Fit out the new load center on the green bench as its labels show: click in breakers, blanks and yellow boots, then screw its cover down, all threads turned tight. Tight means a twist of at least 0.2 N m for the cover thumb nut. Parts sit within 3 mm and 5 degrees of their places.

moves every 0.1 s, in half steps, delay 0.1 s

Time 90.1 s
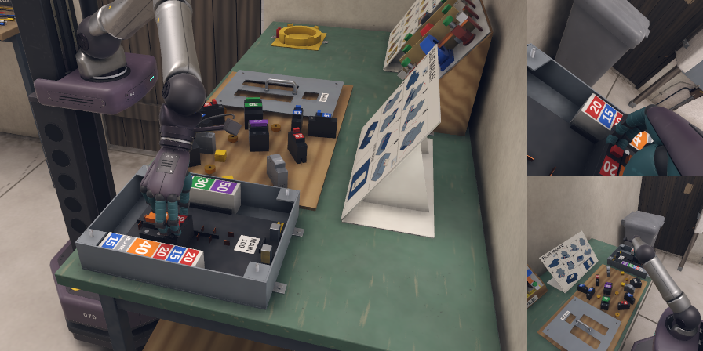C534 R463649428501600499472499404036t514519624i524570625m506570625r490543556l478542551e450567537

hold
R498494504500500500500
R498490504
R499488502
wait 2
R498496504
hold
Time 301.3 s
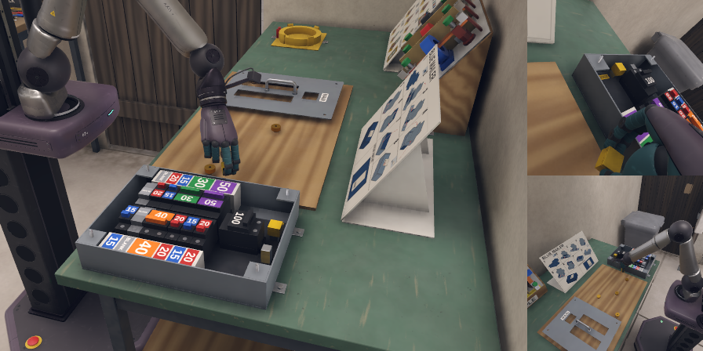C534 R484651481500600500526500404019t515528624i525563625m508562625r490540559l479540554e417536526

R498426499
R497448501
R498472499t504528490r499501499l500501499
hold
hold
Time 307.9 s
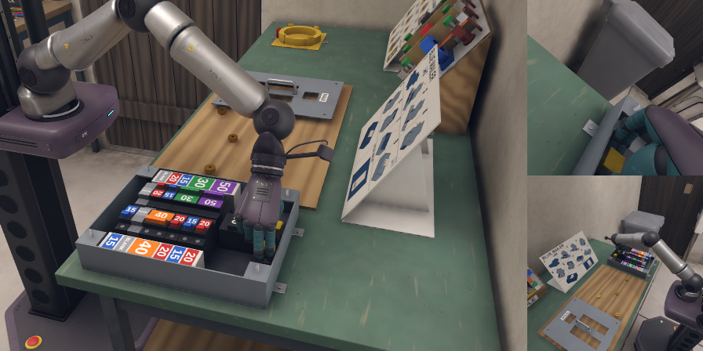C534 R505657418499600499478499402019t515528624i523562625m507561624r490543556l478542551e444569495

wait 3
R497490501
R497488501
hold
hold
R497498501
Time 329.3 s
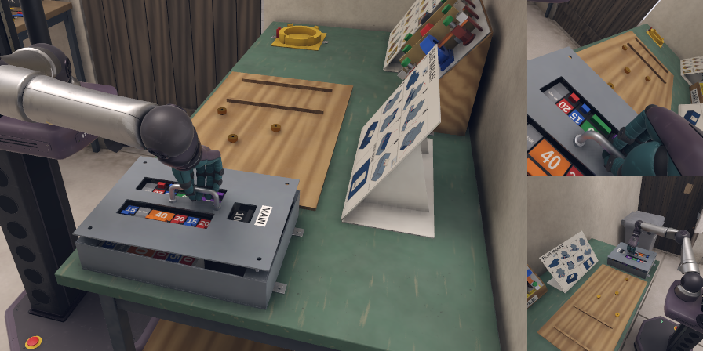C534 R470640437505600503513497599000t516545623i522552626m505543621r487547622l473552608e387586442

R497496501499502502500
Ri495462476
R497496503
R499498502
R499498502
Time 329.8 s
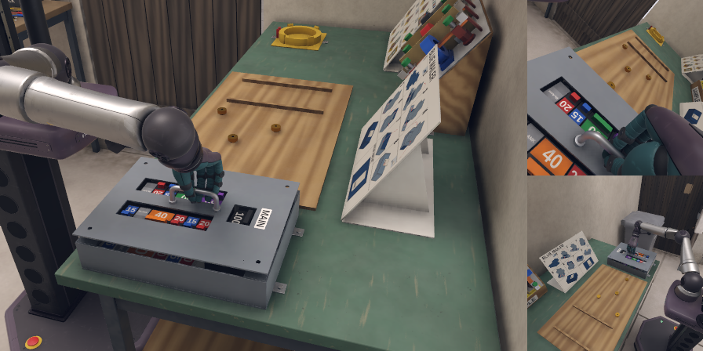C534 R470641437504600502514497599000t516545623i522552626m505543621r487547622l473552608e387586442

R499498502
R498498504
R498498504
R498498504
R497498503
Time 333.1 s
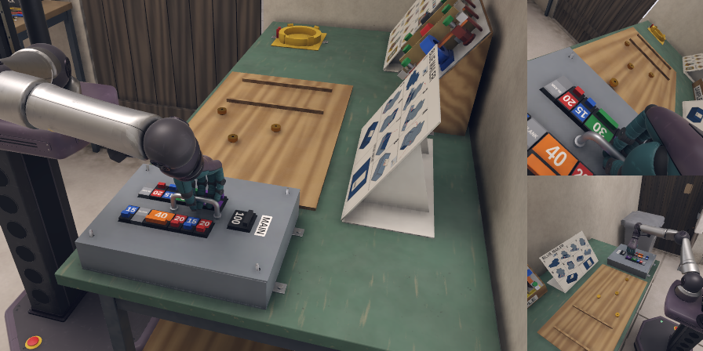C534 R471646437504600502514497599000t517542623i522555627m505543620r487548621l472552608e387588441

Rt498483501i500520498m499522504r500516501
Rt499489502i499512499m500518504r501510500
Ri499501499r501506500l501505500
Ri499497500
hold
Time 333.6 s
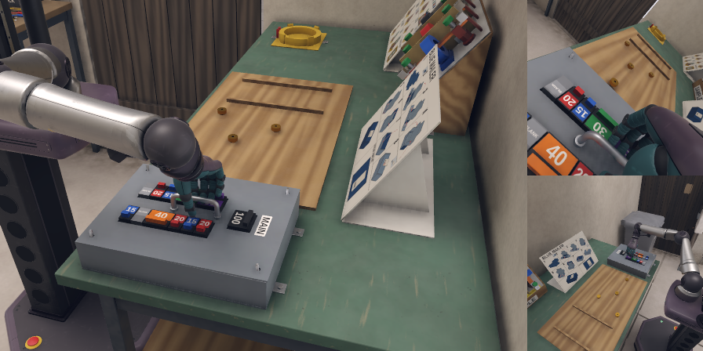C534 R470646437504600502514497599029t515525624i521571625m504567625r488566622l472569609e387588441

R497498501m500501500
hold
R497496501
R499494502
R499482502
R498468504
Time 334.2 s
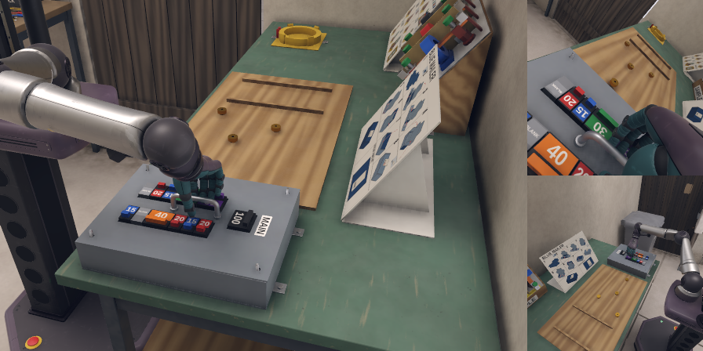C534 R470645437504600502514497599028t515525625i521569625m504568625r488569622l473571609e387588441

R498454504
R498444504
R499444502
R499450502
R498466504
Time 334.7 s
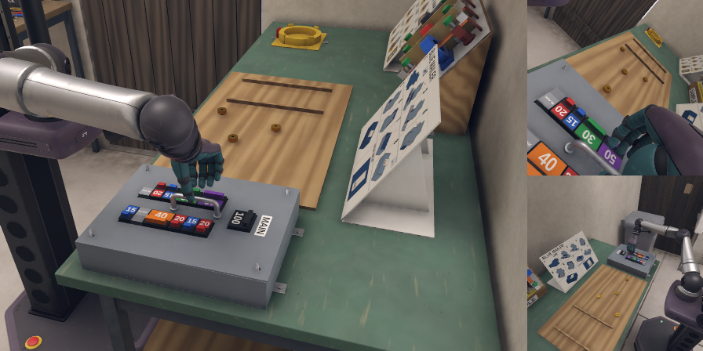C534 R470635437504600502514497599028t515525625i521569625m504568625r488569622l473571609e388584442

hold
hold
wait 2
Rt500499500i500501501
Rt499491501i499511502m500493496r500495498l500499500
Rt499478502i497524502m501479478r501479485l503487495
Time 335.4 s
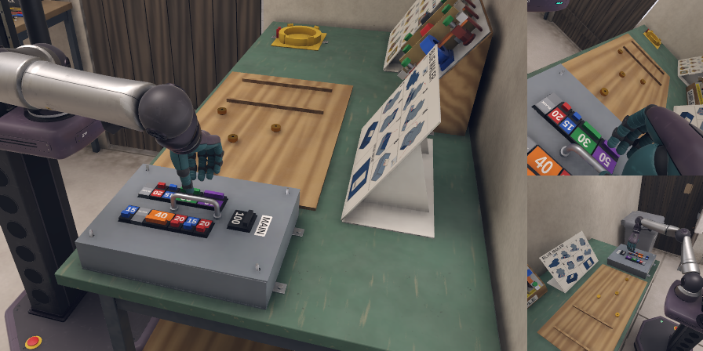C534 R470632437504600502514497599029t515525625i521570626m504568625r488568622l473571609e388582443

Rt500469499i495531498m502477462r502473467l506472480
Rt501472497i496525496m501487460r502478454l506471462
Rm500496476r502491465l503484459
Rm501498491l501496474
Rm500499494r500500495
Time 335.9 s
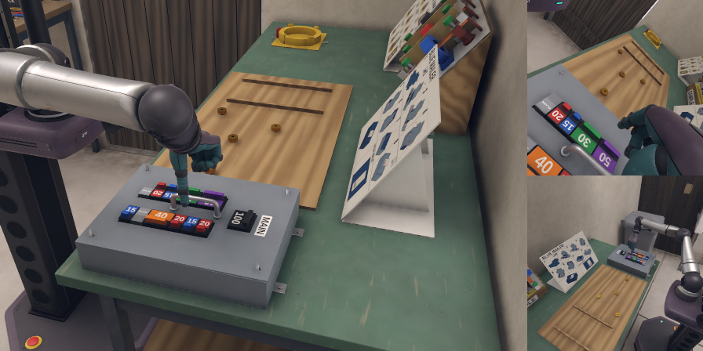C534 R470632437504600502514497599070t515489623i516605624m505544579r490539572l479538567e388582443

Rr500501496l500500495
R499494508t500516501i499489501r500502496
R501486518500502500500
R504482541500504500500t500514501i500487501
R509484569499508502500t500511500i500487500e480480506
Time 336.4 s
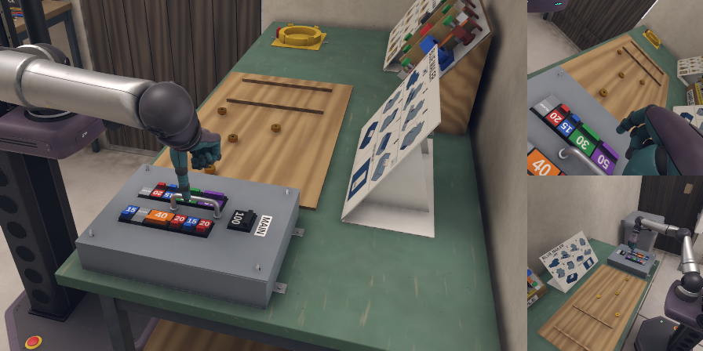C534 R471631438504600502514497599052t515503624i515595625m506544574r490540566l479539559e388581443

R512488601499510502500t500513500i500487500
R516492632499514502500t500512500i500488500
R519494655499514502500t500504500i500495500
R520496668500514500500t501520496i502479497m501500498r500500498l500501499e491456520
R520496673500514500500t500501500i500495500m501500500r499500500l500501500e503458523
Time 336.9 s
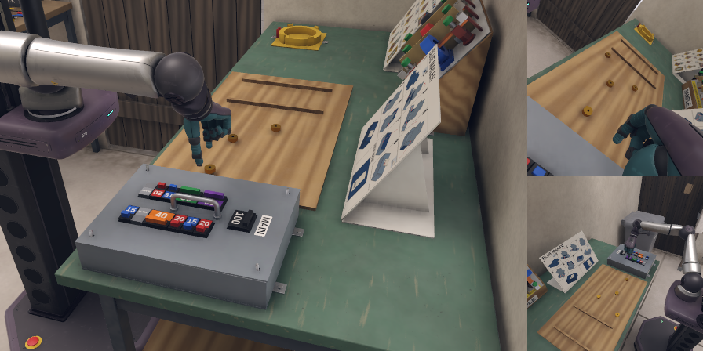C534 R474629463502600501523498597030t515517625i515578625m506544574r490540566l479539559e384574446

R519498675500514500500t500501500i500497500e515458526
R521504675499514502500t499493501i499507501m500500501r500500501e528456532
R521514675499514502500e542458534
R522532674499514502500
R521556671502516501500
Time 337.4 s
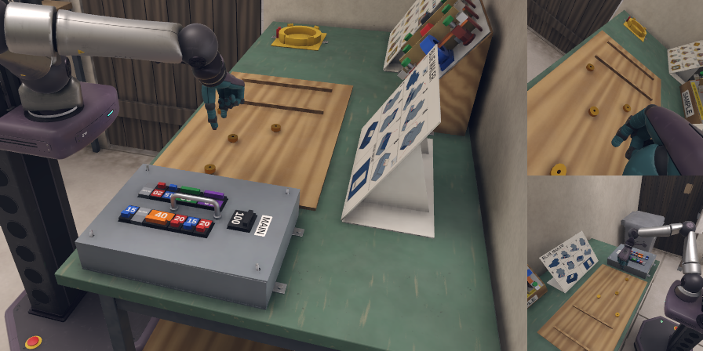C534 R479631499501600500533500595025t515519624i515574625m507544574r490540566l478539559e388565452

R519574657502514501500
R515582635500514500500
R511572605500512500500
R507554573501510498500
R505534544
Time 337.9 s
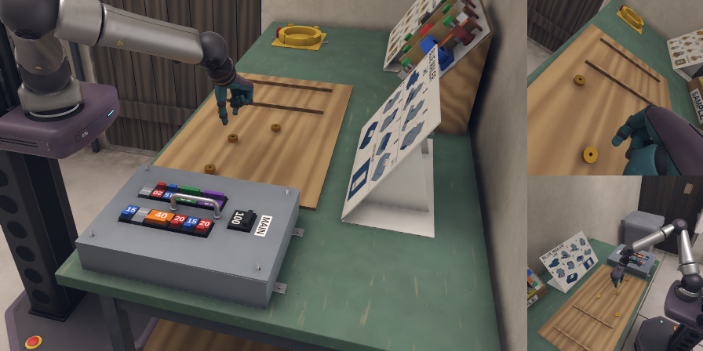C534 R483646529499600500542501591025t515519624i515575625m507544574r490540566l478539559e404560461

R502516521
hold
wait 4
R498500499
R497500497
hold
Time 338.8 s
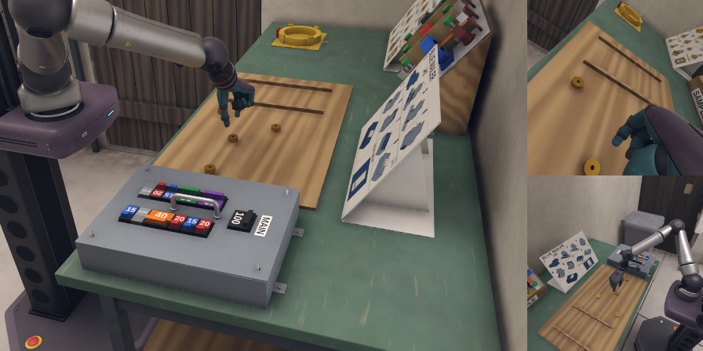C534 R484649533500600500543500590025t515519624i515575625m507544574r490540566l478539559e408560463

hold
hold
hold
R497528501
R497554501
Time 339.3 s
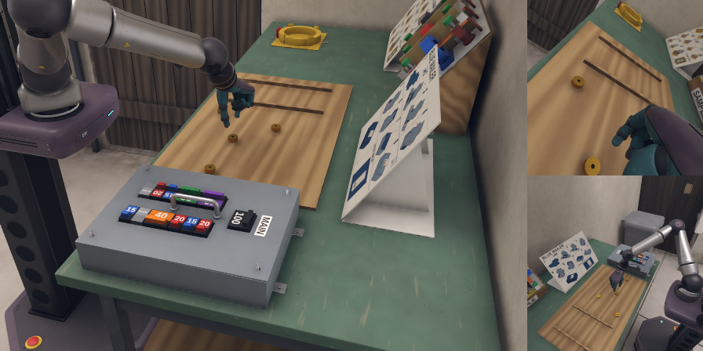C534 R484649532500600500543500590025t515519624i515575625m507544574r490540566l478539559e408560462

R497568503
R499560502
R497544501
R497530501
R498518499
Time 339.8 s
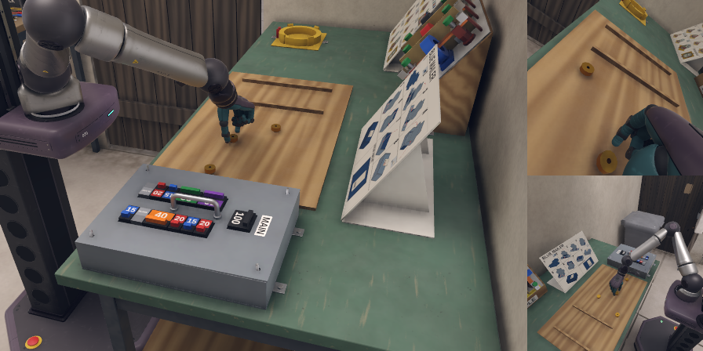C534 R484661533500600500543500590025t515519624i515575625m507544574r490540566l478539559e413565461

hold
hold
hold
Rt500506500i500495500
Rt500512500i500489500
Rt500512500i500489500
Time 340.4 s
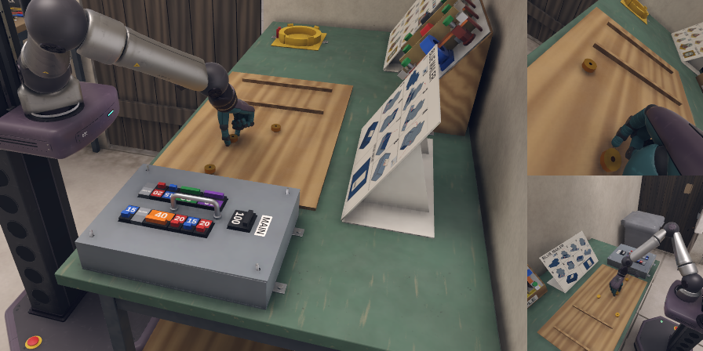C534 R484663533500600500543500590021t515522624i515572625m507544574r490540566l478539559e414566461

Rt500502500i500498500
Rt501505499i501495499m500500498r500500498l501500499
Rt501509497i501491497m500500497r500500497l501500497
R497496501t501510497i501490497m500500497
R497486501t501511497i501490497m500500497r500500497l501500497
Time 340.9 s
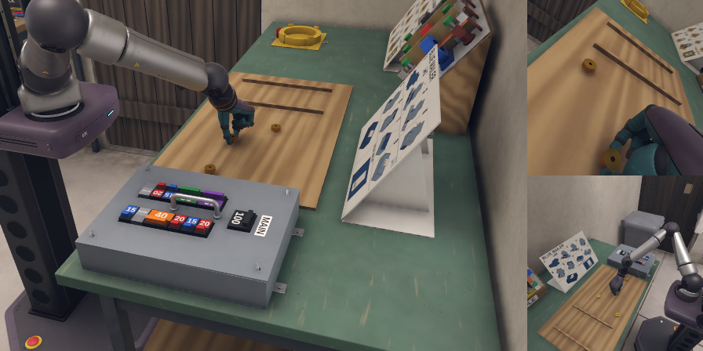C534 R484663533500600500543500590010t515529624i515565625m507544572r490540564l479540557e414566461

R497470501m500500497r500500497
R498446499m500500497r500500497l500500498
R498426499m500500497r500500497l500500498
R500412500
R497408501m500500497r500501497l500501498
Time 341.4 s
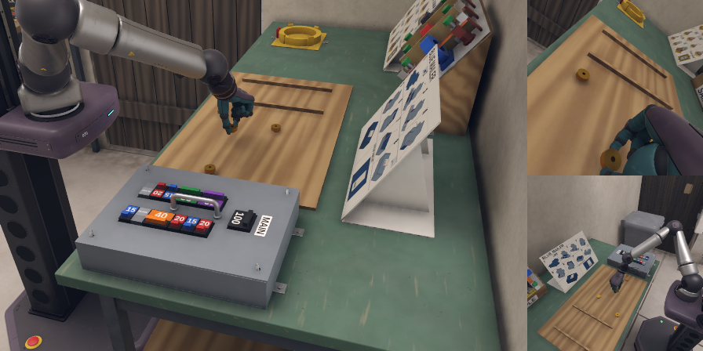C534 R484654533500600500543500590010t515529624i515565625m507544567r490540560l479540554e411562462

R497418501
R497436501m500500497l500501498
R498460499m500501498r499501498
hold
hold
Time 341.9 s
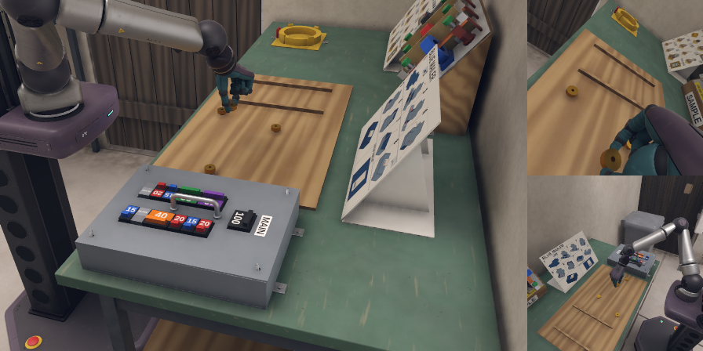C534 R484640533500600500543500590010t515529624i515565625m507544563r490542557l479541551e404556464

R497498501
Rm500500499r500502499l500501500
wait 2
R498486499e497500501
R498470499500502500500e490494502
R502458490500508500500e482486505
R507454479500516500500e474478510
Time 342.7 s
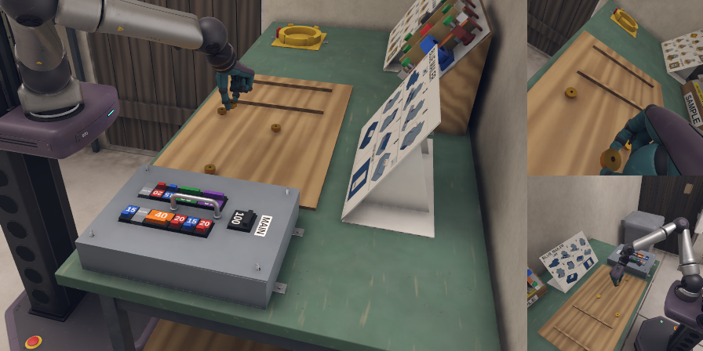C534 R484637533500600500544500590011t515529624i515565625m507545562r490543556l478542551e403556464

R517460455500530500500e466472513
R525470432500542500500
R537480405500554500500
R547488383500560500500
R553492368498562499500
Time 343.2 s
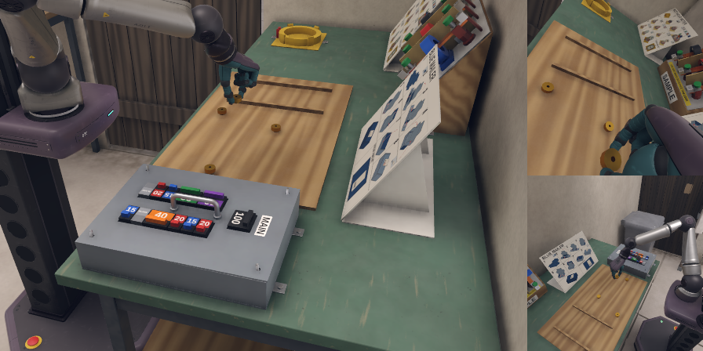C534 R488630522500600500563500578011t515529624i515565625m507545562r490543556l478542551e396550467

R557492361498564499500
R556494358498564499500
R556496358500564500500
R556502358500562500500
R556508358498562499500
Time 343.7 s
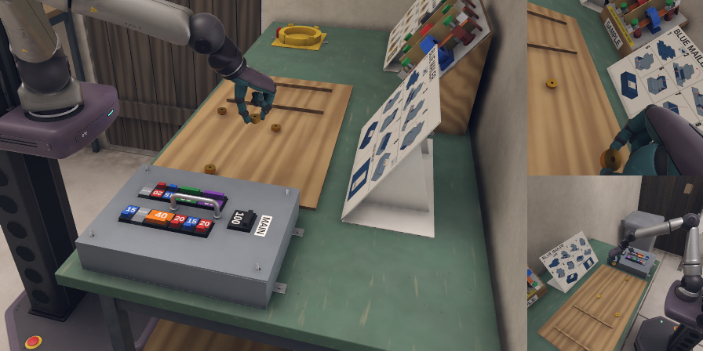C534 R500629493499600500592500540011t515529624i515565625m507545562r490543556l478542551e394546471

R555520360498564499500
R554530367498564499500
R547536383498562499500
R541536402498556499500e560512522
R529528430498544499500e549510522
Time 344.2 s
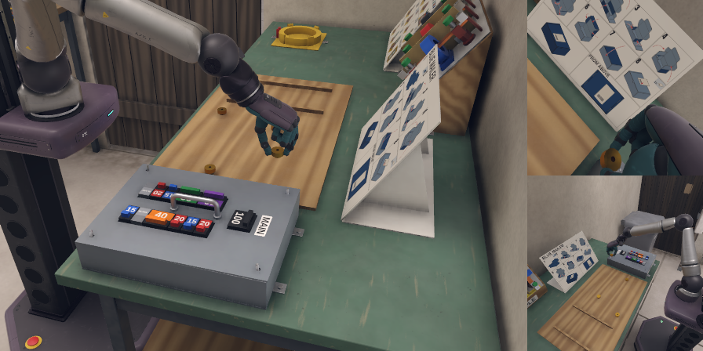C534 R512634463499600501600501495011t515529624i515565625m507545562r490543556l478542551e404547475

R517520455498532499500e536508518
R508510477
hold
R499500497498502499500
hold
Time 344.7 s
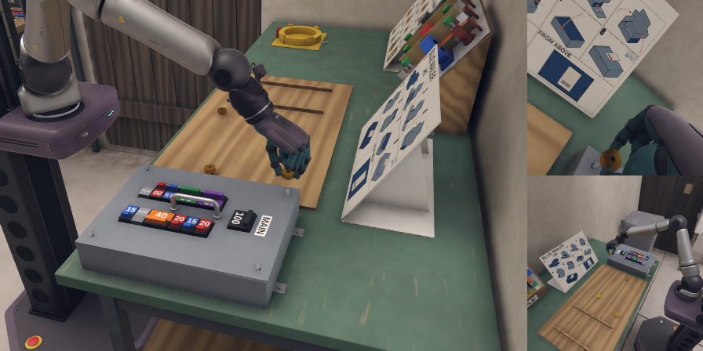C534 R516638453499600501596501473011t515529624i515565625m507545562r490543556l478542551e411548478

hold
R499498502
hold
Rt501513497i502489497
R499502502t501516496i502486496
R499506502i502485496
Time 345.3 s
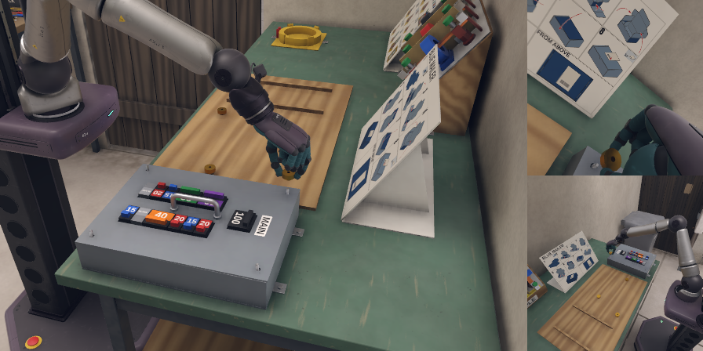C534 R516638453500600500596500472010t515530624i515565625m507545562r490543556l478542551e411548478

R499510502t502516495
R497512503i503484495
R497512503
R497510503
R497510501
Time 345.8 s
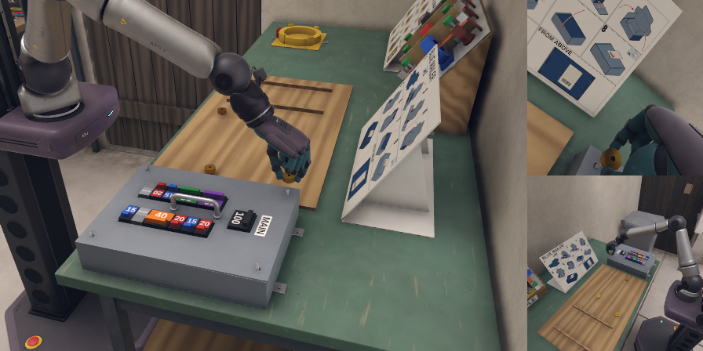C534 R516640453500600500596500472010t514530624i516565625m507545562r490543556l478542551e412549478

R497510501
R498510499
R497510501
R497510501
R499510502
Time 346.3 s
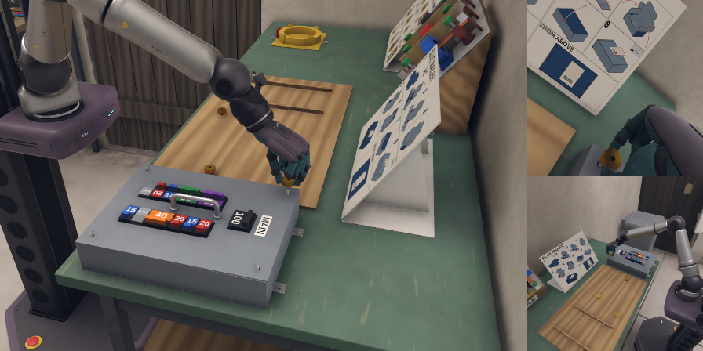C534 R516643453500600500596500472010t514530624i516565625m507545562r490543556l478542551e413550477

R499508502
R500508500
R497510501
R497512501
R499512502
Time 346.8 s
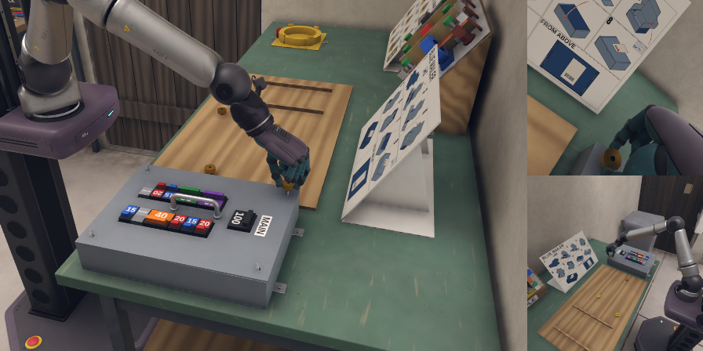C534 R516645453500600500596500472010t514530624i516565625m507545562r490543556l478542551e414550477

Rt504516495
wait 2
Rt502516495m500500501
Rt500502499i500499499m500500502r500499501l500500501
Rt500495500i501505500r500499502l500499502
Rt496496500i504504500m500500503r500499503
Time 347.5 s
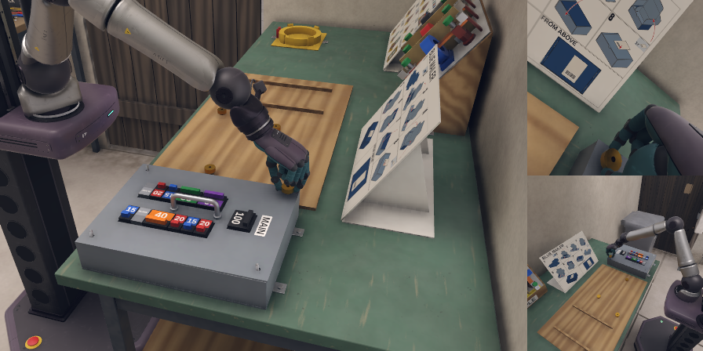C534 R516647453500600500596500472010t514529624i516565625m507545563r490543556l478542551e414551477

Rt491500500i510501500l501499502
Rt486505500i513495500r500500502l501500502
Rt488508500i512492500m500500502
Rt495510500i505491500r500500501
Rt505513500i496488498r500500501l500500501
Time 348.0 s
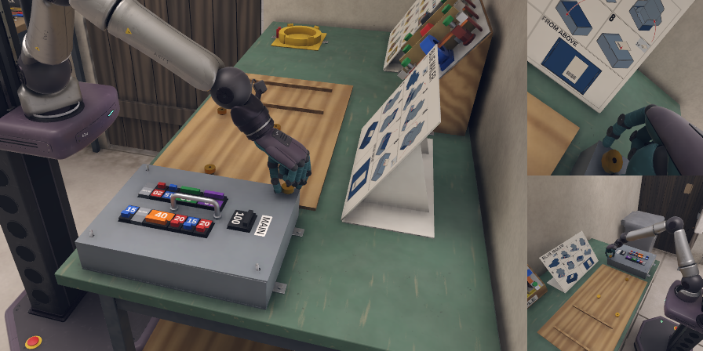C534 R516647454500600500596500473009t500530624i530564625m507545566r490542560l478541554e414551477

Rt513516498i491484495
Rt517512499m500500501
Rt516511498i494489495
Ri494489495r500500501
Rt515513496i493488494l501500501
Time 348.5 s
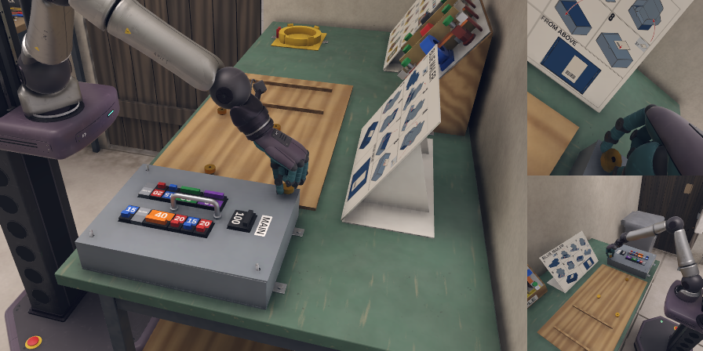C534 R516647453500600500596500472002t503534625i528558625m507545568r490542560l478541555e414551477

Rt515515495
Rt515516494i493487494
R497498501
Rt514519494i495485494
Rt512520493
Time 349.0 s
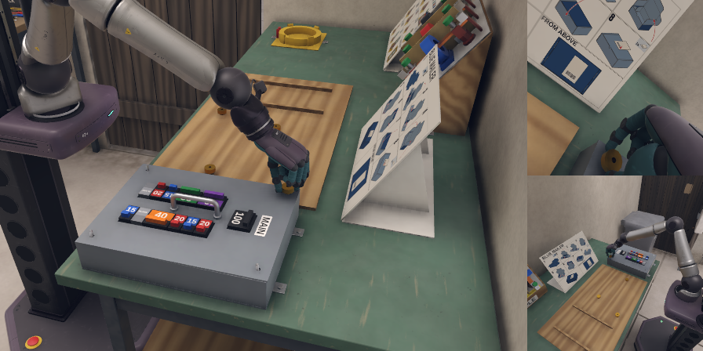C534 R516647453500600500596500473009t509530625i521563625m507545568r490542561l479541556e414551477

Rt505501499i496501500
Rt503498499i498503500
Rt501496499i498504499
Rt498497499i501503499m500499501
Rt492499500i507501500
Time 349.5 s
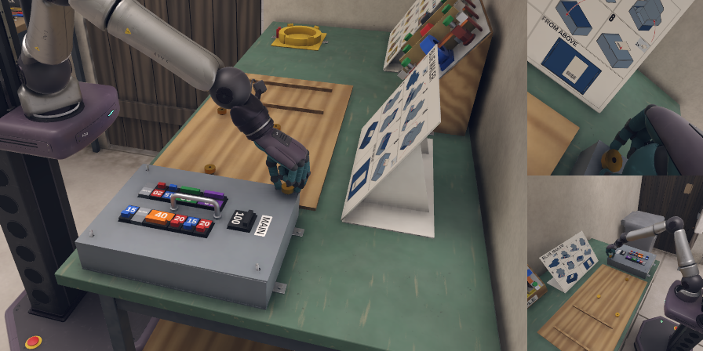C534 R516647454500600500596500473014t515527624i515567625m507545568r490542561l479541556e414551477

Rt486504500i513497500
Rt485508500i515493500
Rt491509500i510491500
Rt501511500i500489499
Rt511515499i493485496
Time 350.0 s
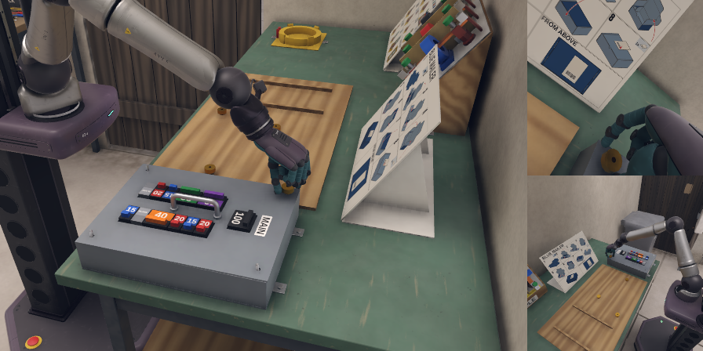C534 R516647453500600500596500472007t499532624i531563625m507544569r490542561l479541556e414551477

Rt514517497i491484494
Rt515511499i493489496
Rt515511498i493489495
Rt516512497
Rt515515495i494488494
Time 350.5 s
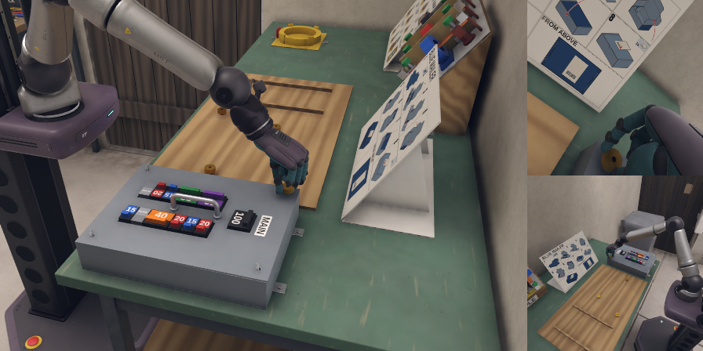C534 R516647454500600500596500472003t503533625i527558625m507544569r490542561l479541556e414551477

Rt514516494i494487494
Rt514518494i494486494
Rt512519493i495485494
Rt510520493
hold
